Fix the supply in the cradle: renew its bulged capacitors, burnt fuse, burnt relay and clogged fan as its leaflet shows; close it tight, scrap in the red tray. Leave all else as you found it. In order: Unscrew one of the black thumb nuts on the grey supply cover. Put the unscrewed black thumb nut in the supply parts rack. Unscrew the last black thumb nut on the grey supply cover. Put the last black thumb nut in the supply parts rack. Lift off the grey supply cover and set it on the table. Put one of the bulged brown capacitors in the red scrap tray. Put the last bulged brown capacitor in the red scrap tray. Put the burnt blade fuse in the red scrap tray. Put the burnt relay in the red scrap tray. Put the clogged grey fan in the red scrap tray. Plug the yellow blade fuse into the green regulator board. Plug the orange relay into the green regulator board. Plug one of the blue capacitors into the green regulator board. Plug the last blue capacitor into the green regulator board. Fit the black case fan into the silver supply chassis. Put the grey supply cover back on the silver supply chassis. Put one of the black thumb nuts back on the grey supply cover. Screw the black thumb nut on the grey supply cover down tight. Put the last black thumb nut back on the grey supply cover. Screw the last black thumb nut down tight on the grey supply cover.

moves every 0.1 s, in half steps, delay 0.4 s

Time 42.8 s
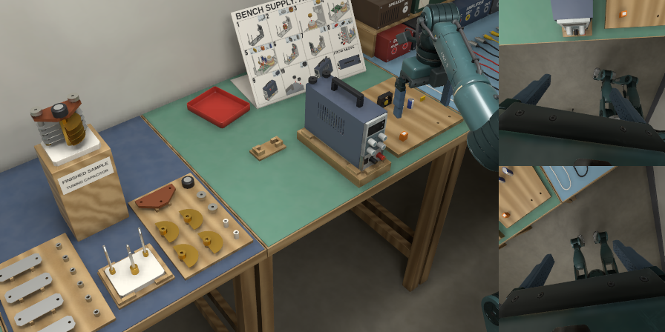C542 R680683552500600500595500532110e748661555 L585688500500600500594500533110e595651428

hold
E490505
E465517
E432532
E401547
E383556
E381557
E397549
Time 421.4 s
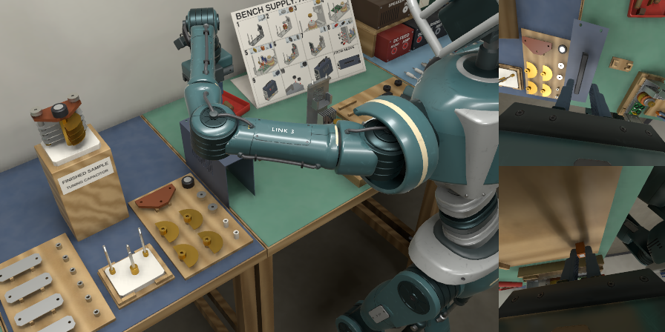C542 R594748552454579459566500425014e690679570 L465695521500600500582500557030e474658449

R462462481500508500500
R453460477499510502500
R449462475499512502500
R451466473500512500500
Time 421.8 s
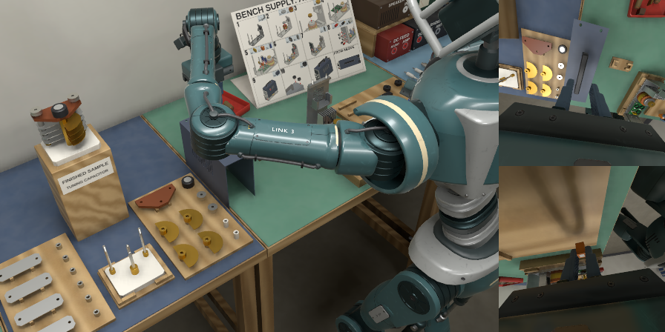C542 R592742552454579460565500424014e690678570 L465695521500600500582500557030e474658449

R450474468500508500500
R447484464
R447490464
R448496466502502501500e435506523
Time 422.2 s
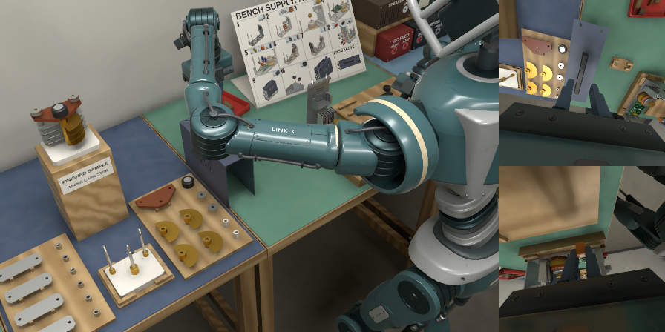C542 R582734547450579463559500419014e682679575 L465695521500600500582500557030e473658449

R454502468
R463508472
R473516479
R483520486
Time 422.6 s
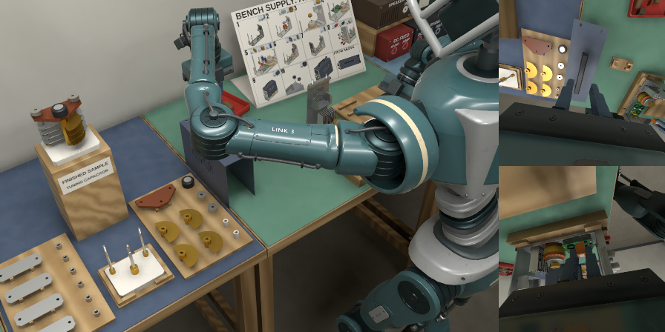C542 R571730539449579465557500418014e669681581 L465695521500600500582500557030e473658449

R490520490
R490516493
R495508497
hold
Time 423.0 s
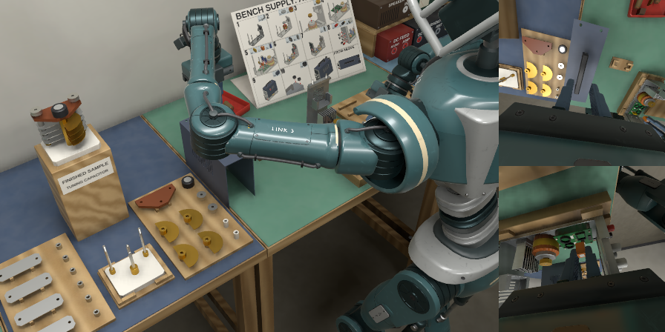C542 R564732534449579465557500418014e661683582 L465695521500600500582500557030e473658449

hold
R500500500
hold
hold
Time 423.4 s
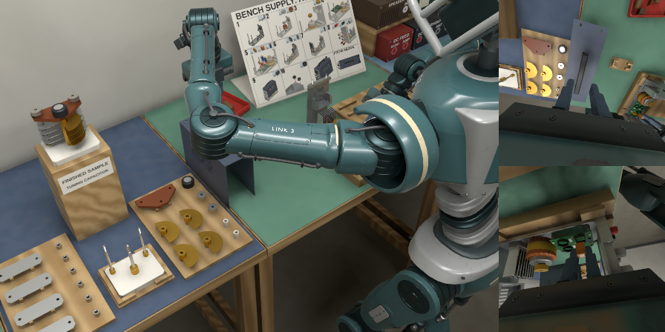C542 R562735532449579465557501417014e658686582 L465695521500600500582500557030e473658449

R498502499498500499500
R498504499
R498506499
R499504497
R501502498
R501502498500498500500
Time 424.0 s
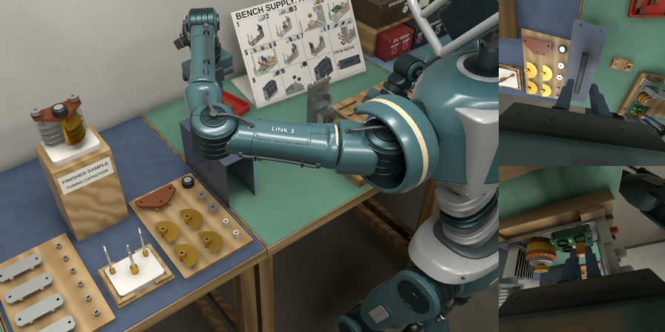C542 R561736532449579465557500418014e658686582 L465695521500600500582500557030e473658449

R502502501
R501502503
R501504503
hold
